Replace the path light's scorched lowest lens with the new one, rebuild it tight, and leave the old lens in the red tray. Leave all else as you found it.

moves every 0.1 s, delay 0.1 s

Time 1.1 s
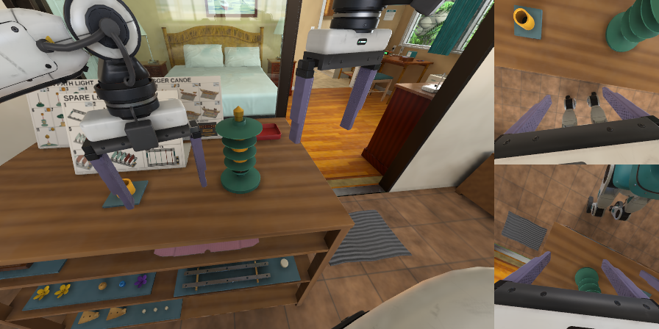C538 R539547334500600500409500458128e601497296 L460569311500600500591500542128e407519261 E475539

hold
B499500496
B498500484
B495500469
R502500500 L502500500 B493500455
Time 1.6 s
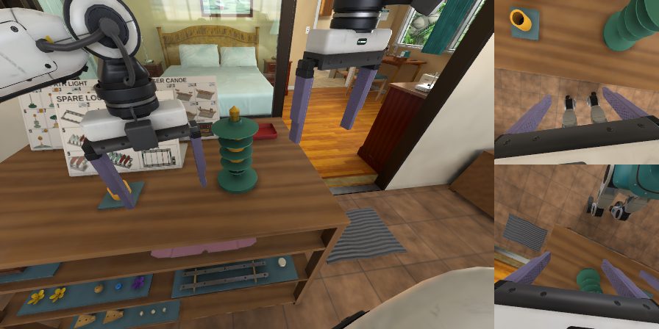C538 R539547334500600500409500458128e602497296 L460569311500600500591500542128e407519261 E475539

B491500443
B490501435
R501500499 B489501430
L500500500 B489501429
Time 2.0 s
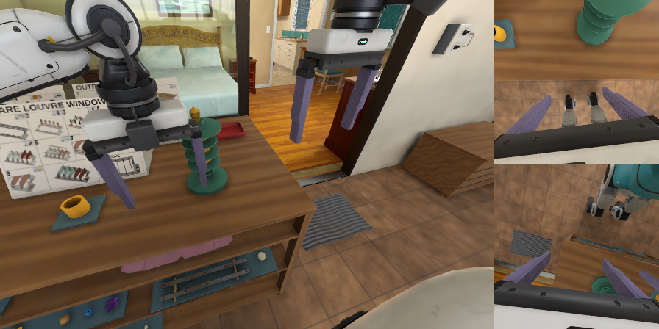C538 R539547334500600500409500458128e602498296 L460569312500600500591500542128e407519261 E475539

B490501431
B491501437
B492500447
B494500459
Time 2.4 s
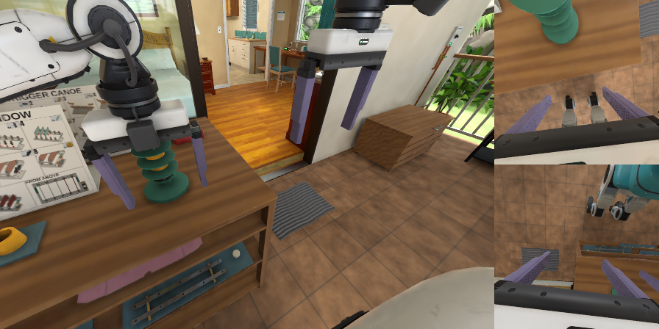C538 R539547334499600500409500458128e602498296 L460569312500600500591500542128e407519262 E475539

R499500501 B496500473
R498500501 L499500500 B499500488
L498500500 B507500492
B520500483
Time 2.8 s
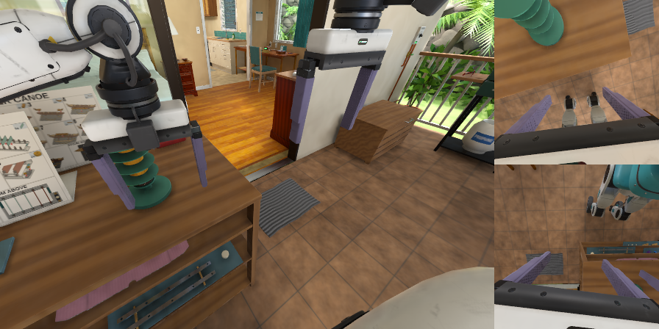C538 R539547334500600500409500458128e601498296 L460569312500600500591500542128e407519262 E475539

B535499469
B547498457
L501501502 B555497450
B557497447
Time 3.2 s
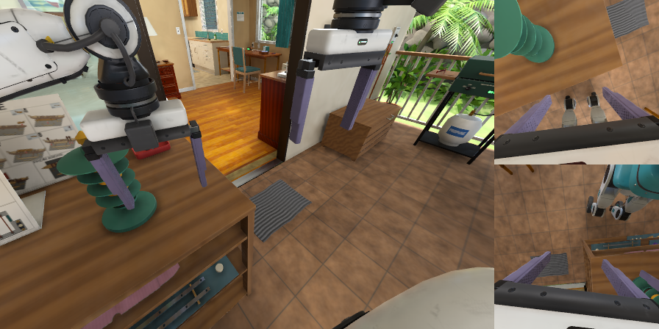C538 R539547334500600500409500458128e602498296 L460569312500600500591500542128e407519261 E475539

R501500500 B556498448
B550498454
B540498464
L500500499 B526499476
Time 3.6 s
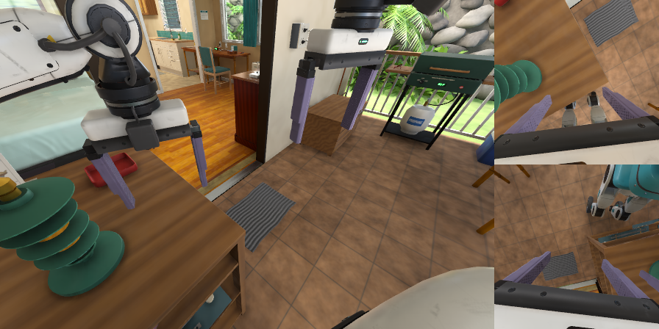C539 R539547334500600500409500458128e602497295 L460569311500600500591500542128e408519261 E475539

R500499498 B511500489
L499499497
R499499498
hold
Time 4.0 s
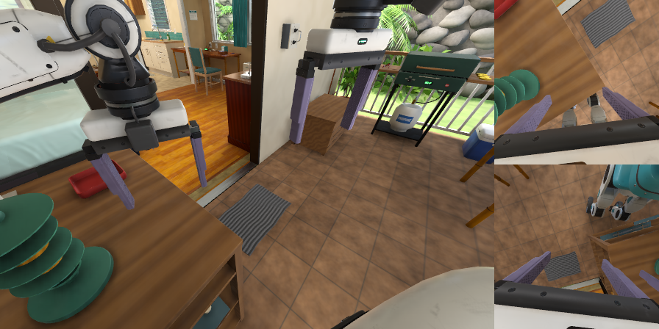C538 R539547334500600500409500458128e601497296 L460569311500600500591500542128e407519262 E475539

hold
L500500501
hold
hold
hold
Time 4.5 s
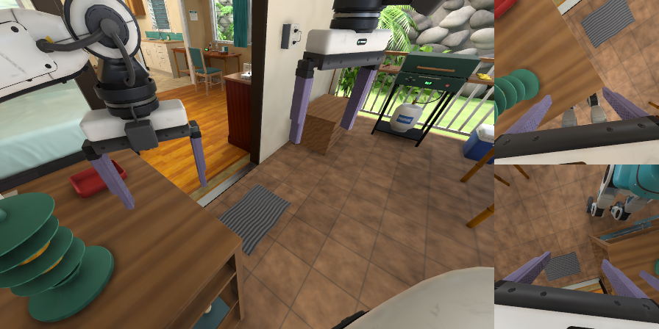C538 R539547334500600500409500458128e601497296 L460569312500600500591500542128e407519261 E475539

E506500
E528502
E560504
E593507
E616508
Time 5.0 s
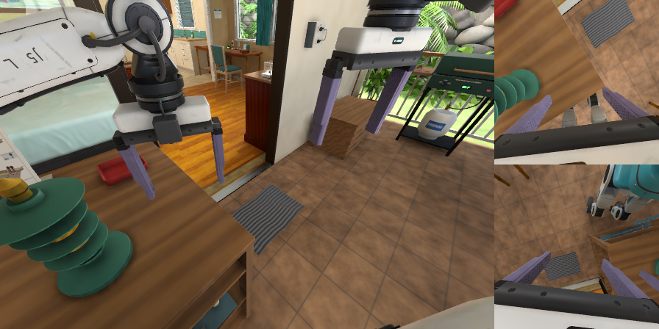C539 R560547324500600500402500478128e613497274 L478569318500600500597500522128e416519280 E487539

E625509
E616508
E592506
E556504
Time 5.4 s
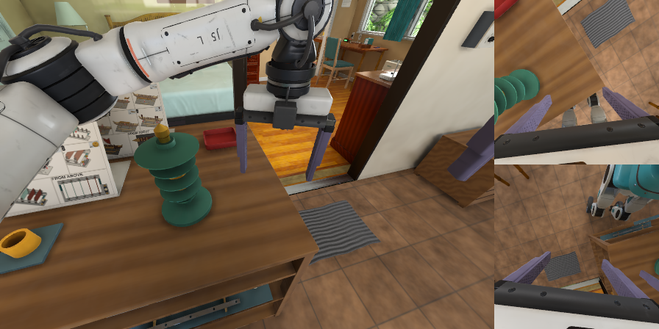C541 R598546283500600500404500528128e621496214 L524568318500600500596500473128e451518314 E516541

hold
hold
hold
hold
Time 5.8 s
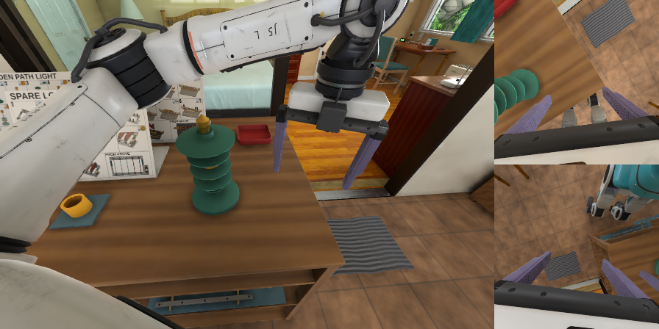C542 R603546274500600500407500537128e619496203 L532568315500600500593500464128e459518318 E521542

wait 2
R497503502502508503488 L485489506500501500486e484486499
R494507503505517507477 L469478512500502500472e468476498
R492507504507528512500 L459469515500502500500e460471495
R492505506508537517469 L457466515500503500461e460474493
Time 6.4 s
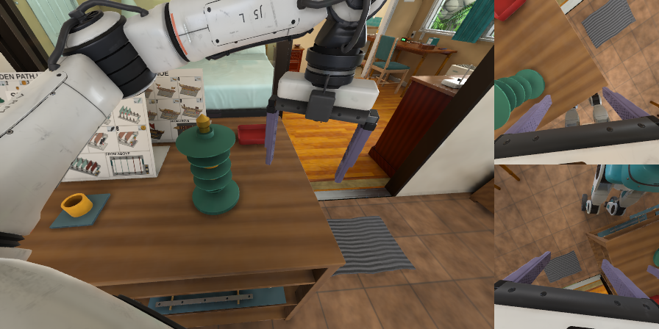C542 R602547275493600505415491552115e621500199 L524561318500600500592500462127e448509317 E521542

R492505507507542521500 L458466515500504500500e462476490
R491506506505542524492 L459470516500505501483e466478488
R490509505502540527500 L460472517500505501500e469479486
R490512505499539529490 L460474518499504501488e471482486
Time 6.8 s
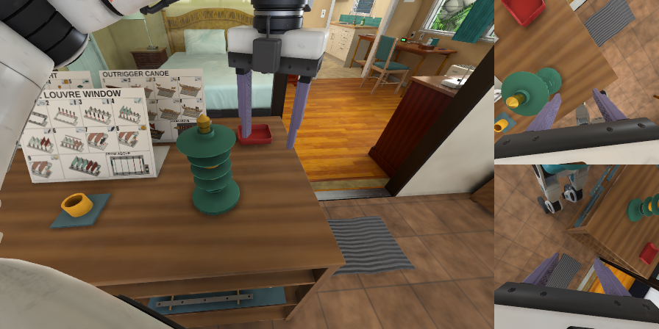C542 R598550277471592526468465588087e626513188 L505548325500600500590500456079e432500312 E521542

R489515504497538530500 L459477519500504501500e472486486
R487518503495536532500 L459480520500505500500e474490487
R485523503493533534500 L458484521500505500500e476498491
R485527502492529534500 L459488523500505501500e479504495
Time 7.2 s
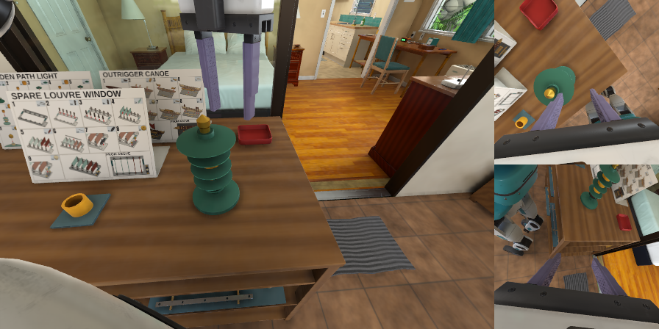C542 R592557279450575544536472589077e628536178 L488538334501600500586499450067e420496307 E521542

R485528501492522528500 L467498520500504501500e483507498
R487525500494514519500 L477505514
R493515500497507509500 L488506507501501501500
R498505500499502503500 L496502502
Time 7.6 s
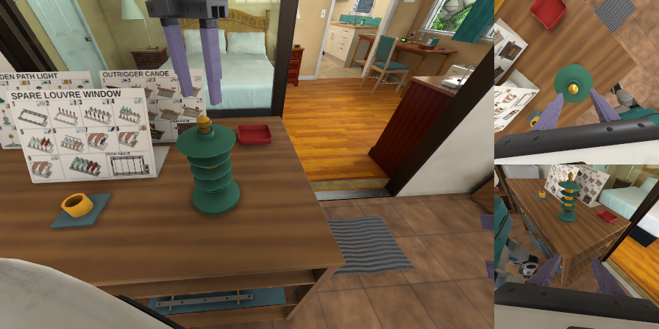C542 R587568280440559553566499576077e625553172 L475537341501600499584499446067e414499307 E521542

R500501500 L500500500
hold
L500502501500500500490
L501510501
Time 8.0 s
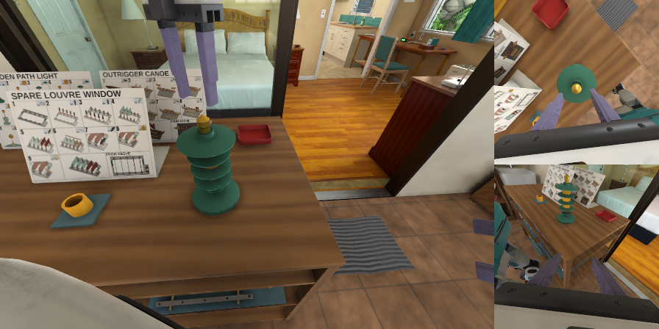C542 R586569280439559553566500575077e625553172 L474538341500600500584500445067e414499307 E521542

L502519502500500500481
L501524502
L500525501
L500523500
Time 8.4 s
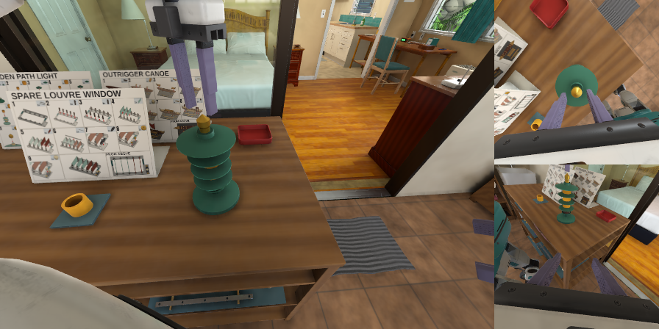C542 R586569280439559553566500575077e625553172 L475546342500600500584500445048e412503308 E521542

L500520500
L500512500
hold
hold
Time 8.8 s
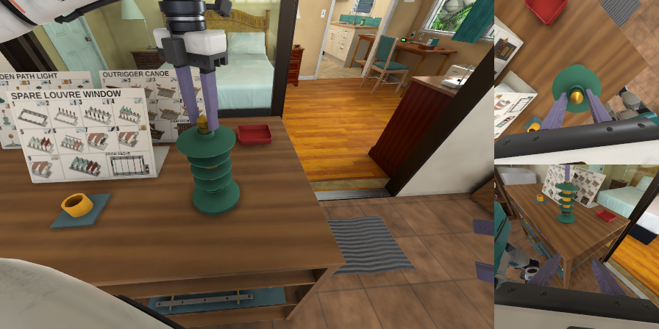C542 R586569280439559553566500575077e625553172 L475553342500600500584500445048e411506309 E521542

L500500500500500500470
hold
hold
hold
hold
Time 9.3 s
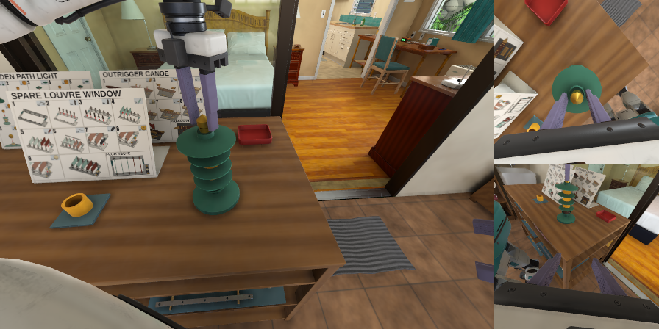C542 R586569280439559553566500575077e625553173 L475553342500600500584500445029e411506309 E521542

L500500500
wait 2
L500500500500477500500e500494497
L500500500500453500500
L500500500500444500500
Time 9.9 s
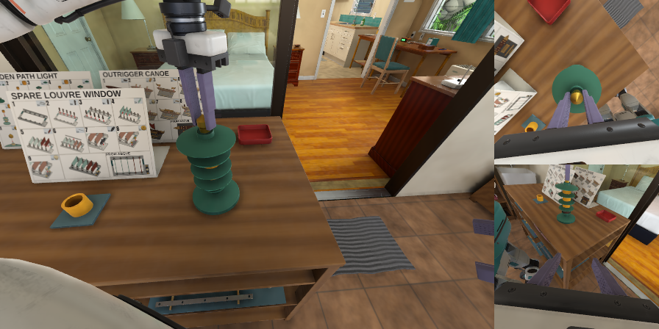C542 R586569280439559553566500575077e625553172 L475553342500600500594500466028e410504308 E521542

L501500500500444500500e501491495
L501500500500443500500
L501500500500443500500
L501500500500443500500e500492495
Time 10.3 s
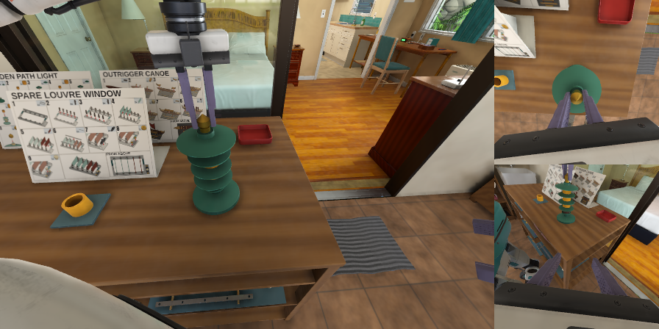C542 R586569280439559553566500575077e625553173 L475553342500600500588500547029e411501306 E521542

L501500500500444500500
L501500500500444500500e501490494
L502500500500444500500
L502500500500444500500
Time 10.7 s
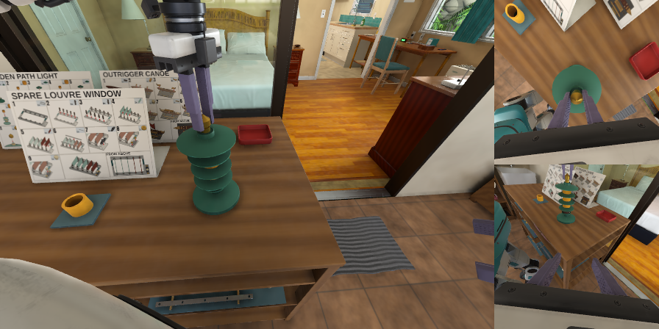C542 R586569280439559553566500575077e625553173 L475553342500600500524500597029e411497304 E521542

L502500501500445500500e503489493
L502500501500445500500
L502500501501444500500
L502500501501444500500
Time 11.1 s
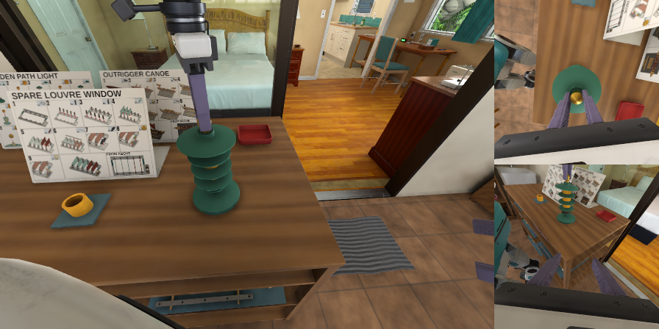C542 R586569280439559553566500575077e625553173 L475553342500600500444500583029e412493301 E521542

L501500501500444500500e501496497
L501500502501445500500e500501500
L501500502501445500500
L501500502500444500500e500500501
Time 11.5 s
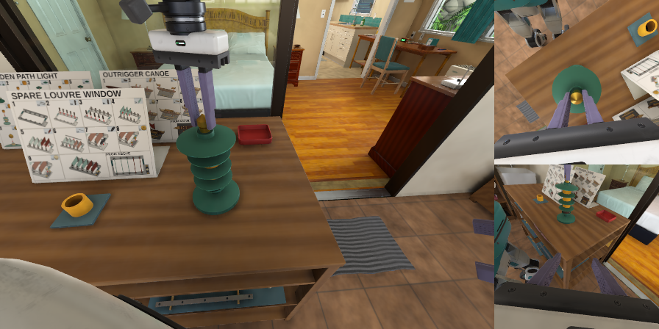C542 R586569280439559553566500575077e625553173 L475553342500600500401500514029e413491300 E521542

L501500502500444500500
L501500502501444500500e500501501
L500500502501444500500
L500500502500445500500e500502501
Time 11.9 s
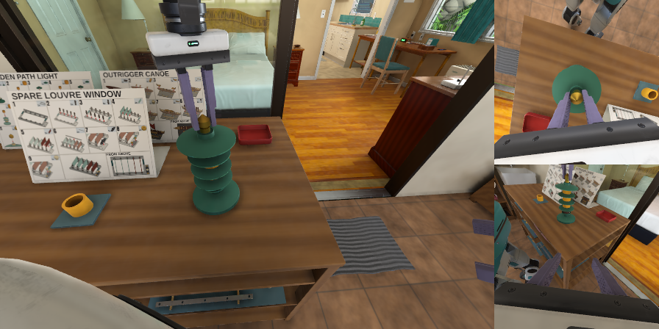C542 R586569280439559553566500575077e625553173 L475553342500600500424500435029e413491300 E521542

L500500501500445500500e500502502
L500500501500444500500
L500500501500448500500
L500500501500467500500
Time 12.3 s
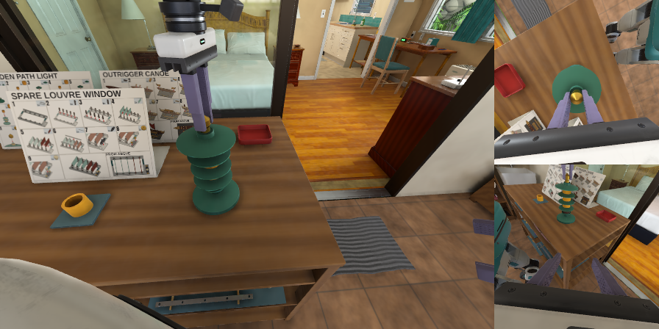C542 R586569280439559553566500575077e625553173 L475553342500600500496500400029e413490299 E521542

hold
R500500500
hold
L500500501500500500513
hold
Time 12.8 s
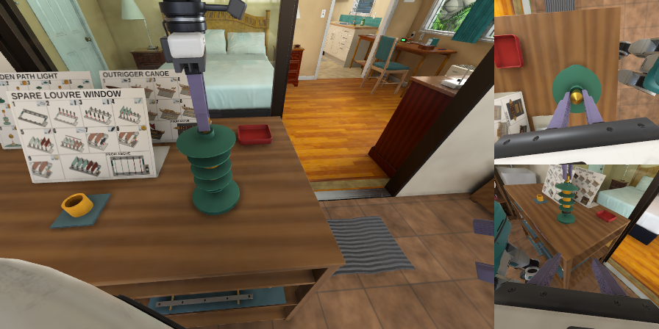C542 R586569280439559553566500575077e624553173 L475553342500600500515500401029e413490299 E521542

hold
hold
L500500499500504500500
L500500499500524500500
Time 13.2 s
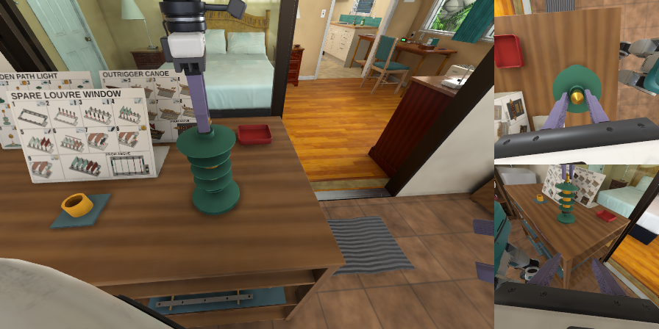C542 R586569280439559553566500575077e624553172 L475553342500600500515500401042e413490299 E521542

L500500500500546500500
L500500500500556500500e497509506
L500500500500557500500
L500500499500557500500
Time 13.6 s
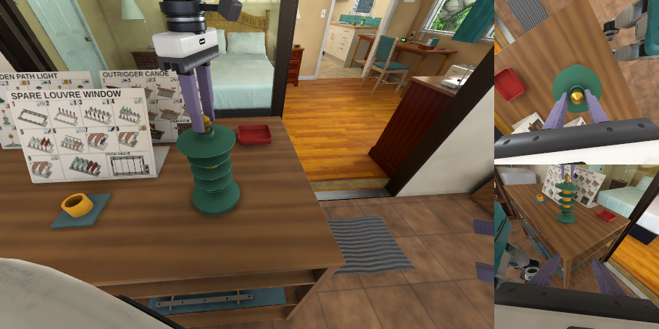C542 R586569280439559553566500575077e625553172 L475553342500600500450500413042e412494302 E521542

L500500500500558500500
L499501501500558500500e498508505
L500501500500557500500
L500500500500557500500
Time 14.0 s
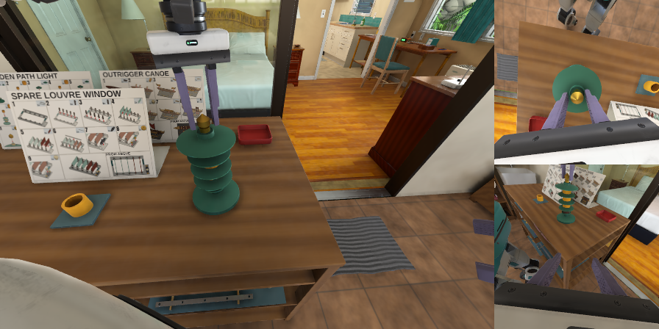C542 R586569280439559553566500575077e624553172 L475553342500600500402500482042e411498304 E521542

L500500500500558500500
L500500500500558500500
L500500500500558500500e499506503
L500500500500557500500
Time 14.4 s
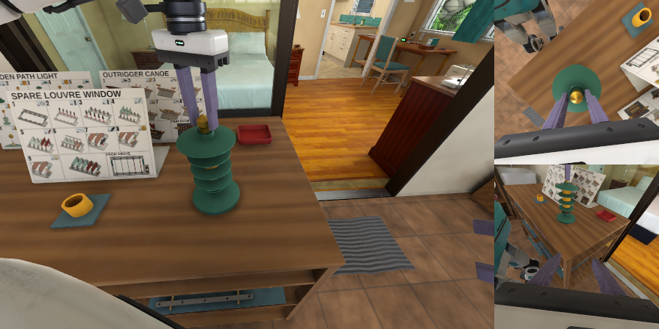C542 R586569280439559553566500575077e625553172 L475553342500600500423500564042e411502307 E521542

L500500500500557500500
L500500500500558500500
L500500500500558500500e500506503
L500500500500557500500
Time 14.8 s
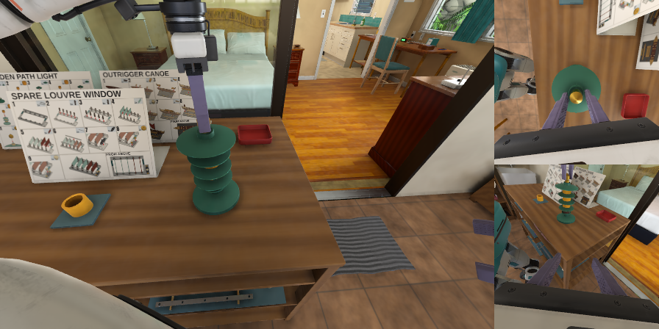C542 R586569280439559553566500575077e625553172 L475553342500600500499500600042e411506309 E521542

L500500500500557500500
L500500500500558500500
L500500500500558500500e501505503
L500500500500557500500
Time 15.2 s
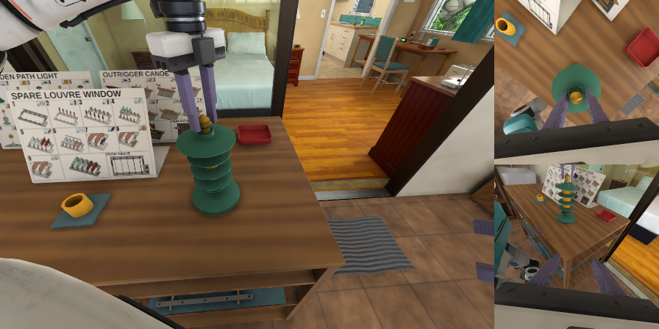C542 R586569280439559553566500575077e624553172 L475553342500600500575500566042e411509310 E521542

L500500500500557500500e501497499
L500501500500558501500
L500500500500558501500e501501501
L500500500500557500500
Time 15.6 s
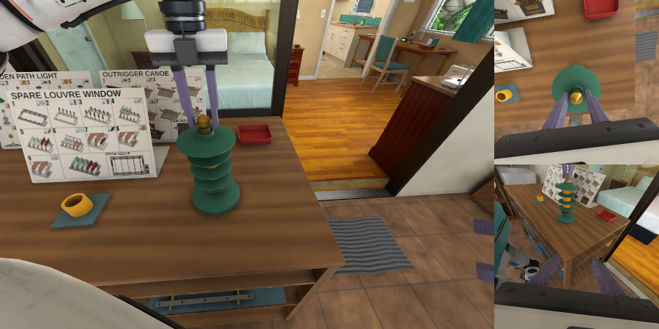C542 R586569280439559553566500575077e625553173 L475553342500600500599500485042e411509311 E521542

L500500500500549500476
L500500500500510500500
L500500500500467500500e500495498
L500500500500446500500
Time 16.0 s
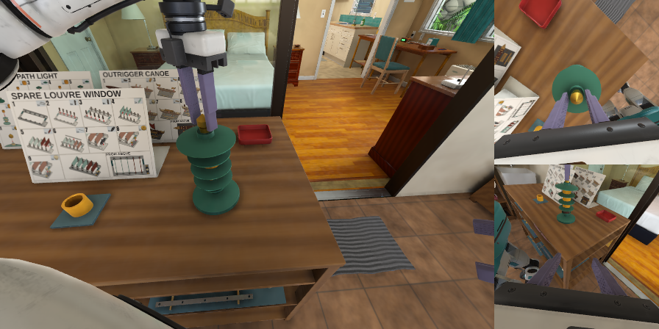C542 R586569280439559553566500575077e624553172 L475553342500600500586500450042e411510311 E521542

L500500500500442500500
L501500500500442500500e500492496
L501500500500443500500
L501500500500443500500
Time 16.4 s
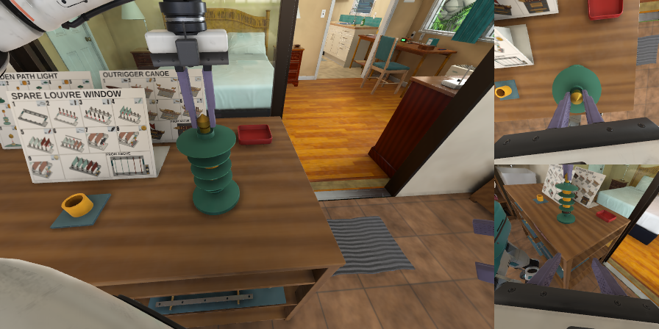C542 R586569280439559553566500575077e625553172 L475553342500600500594500533029e411507309 E521542

L501500500500442500500e499492495
L501500500500442500500
L502500500500443500500
L502500500500443500500e500492495
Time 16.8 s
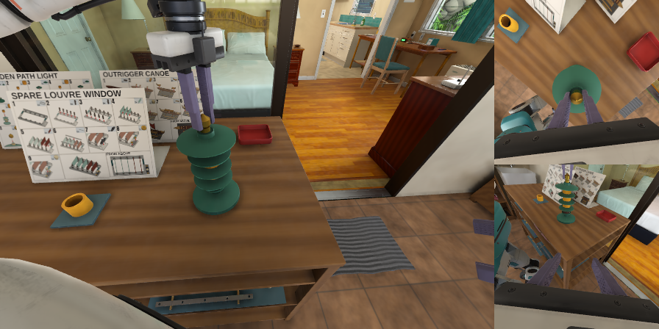C542 R586569280439559553566500575077e625553173 L475553342500600500536500593029e411504308 E521542

L502500500500442500500
L502500501500442500500
L502500501501442499500e500491495
L502500501501442499500
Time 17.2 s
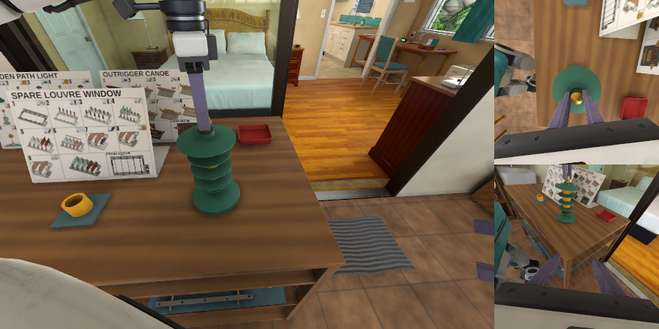C542 R586569280439559553566500575077e625553173 L475552342500600500452500588029e411500306 E521542

L502500501500443500500
L501500502500443500500e503489494
L501500502501442500500
L501500502501442500500
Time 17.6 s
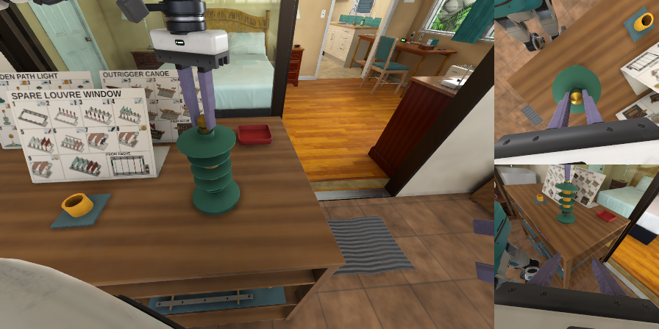C542 R586569280439559553566500575077e625553173 L475553342500600499402500521029e411496303 E521542

L501500502501442500500
L501500502500442500500e504488492
L500500502500442500500e503491494
L500500502501443501500e502496498
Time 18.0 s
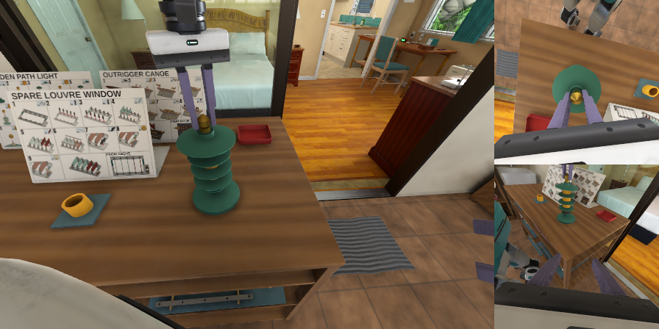C542 R586569280439559553566500575077e625553173 L475552342500600499421500438029e412492301 E521542

L500500502500443501500e501500500
L500500501500442500500
L500500501500446500513
L500500501500466500500
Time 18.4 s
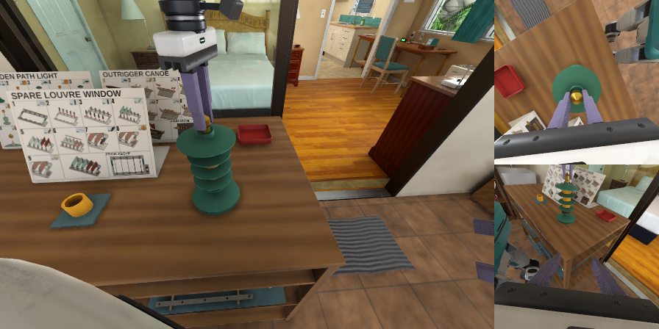C542 R586569280439559553566500575077e625553173 L475552342500600500495500400029e413490299 E521542

hold
hold
hold
hold
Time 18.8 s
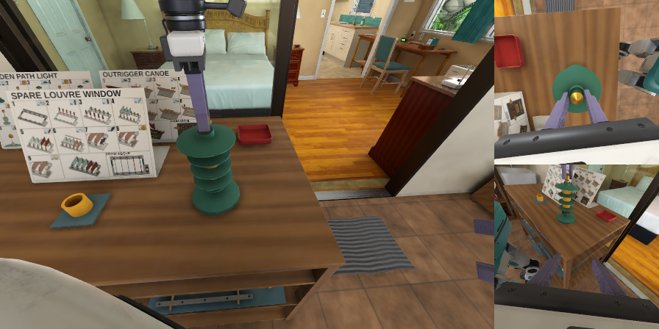C542 R586569280439559553566500575077e625553172 L475552342500600500515500401042e413490299 E521542

hold
hold
L500500500500524500500
L500500500500548500500
L499500500500556500500
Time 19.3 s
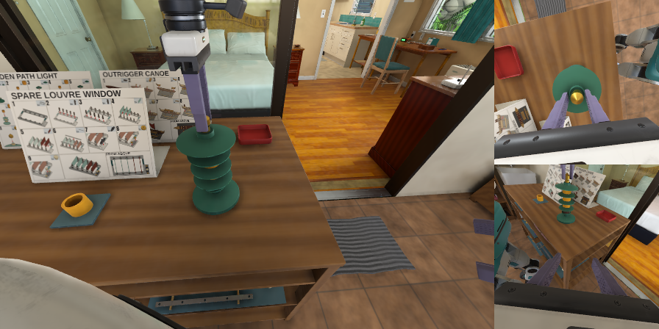C542 R586569280439559553566500575077e625553173 L475552342500600500480500402042e413492301 E521542

L499500500500557500500
L500500500500558500500
L501500500500558500500
L500500500500557500500e499508505
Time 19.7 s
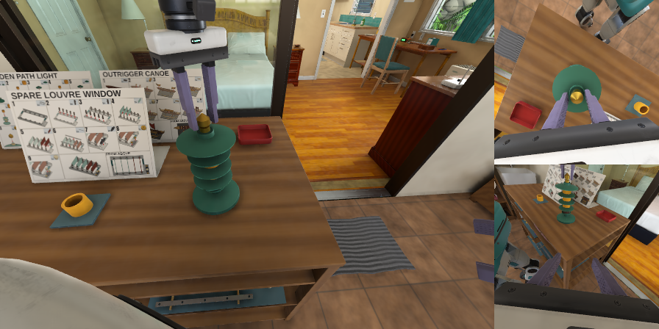C542 R586569280439559553566500575077e625553172 L475552342500600500412500452042e411497304 E521542

L500500500500557500500
L500500500501557500500
L500501500500558500500
L500501500500558500500e499506504
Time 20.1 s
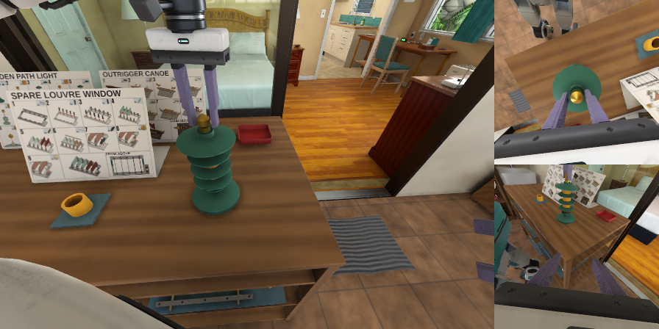C542 R586569280439559553566500575077e625553173 L475552342500600500406500535042e411501306 E521542

L500500500500557500500
L500500500500557500500
L500500500500558500500
L500500500500558500500e500506503
